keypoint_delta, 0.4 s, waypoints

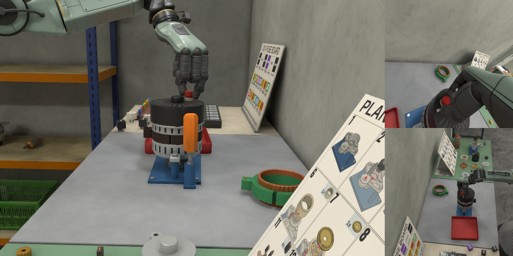R -5 128 876, 0 100 1, 63 0 -78, 15, tips 20 32 149, 20 80 150, 8 52 89, -13 48 79. Base. Camera 323, 0 25 97, 100 -2 0

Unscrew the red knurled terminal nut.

R501500501518500501479499497t500505500i500497501m500500501r500500500
